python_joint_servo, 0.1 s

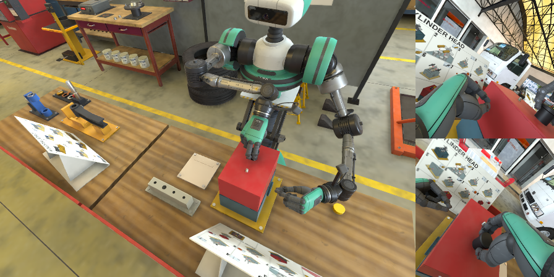R joints 99 7 -87 94 51 -92 86, 502 104 1053, 11 -2 -99, 99 -3 11, 27, tips 15 25 124, 24 66 126, 6 67 126, -10 43 56, -22 42 51. L joints 24 37 -8 77 128 -53 -15, 574 227 989, 5 -99 -15, -97 -1 -26, 0, tips 13 -42 124, 18 -53 125, 7 -44 68, -10 -42 60, -22 -40 55. Torso joints 275. Base. Camera 963 234 1647, -55 -40 -73, -49 86 -10
right.servo_j([1.733, 0.130, -1.524, 1.643, 0.888, -1.604, 1.509])
right.gripper.move(0.027)
right.move_thumb(0.015, 0.025, 0.124)
right.move_index(0.024, 0.066, 0.126)
right.move_middle(0.006, 0.067, 0.126)
right.move_ring(-0.010, 0.043, 0.056)
right.move_little(-0.022, 0.042, 0.051)
left.servo_j([0.414, 0.653, -0.144, 1.351, 2.231, -0.919, -0.254])
left.gripper.move(0.000)
left.move_thumb(0.013, -0.042, 0.124)
left.move_index(0.018, -0.053, 0.125)
left.move_middle(0.007, -0.044, 0.068)
left.move_ring(-0.010, -0.042, 0.060)
left.move_little(-0.022, -0.040, 0.055)
torso.move(0.275)
base.move(0.000, 0.000, 0.000)

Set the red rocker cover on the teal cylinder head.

right.servo_j([1.732, 0.130, -1.525, 1.645, 0.886, -1.604, 1.511])
right.gripper.move(0.039)
right.move_thumb(0.015, 0.017, 0.124)
right.move_index(0.023, 0.076, 0.125)
right.move_middle(0.006, 0.076, 0.125)
right.move_ring(-0.010, 0.042, 0.057)
right.move_little(-0.022, 0.041, 0.053)
left.servo_j([0.413, 0.653, -0.144, 1.352, 2.231, -0.918, -0.254])
left.move_thumb(0.014, -0.045, 0.122)
left.move_index(0.018, -0.051, 0.125)
left.move_ring(-0.010, -0.041, 0.059)
left.move_little(-0.021, -0.040, 0.054)
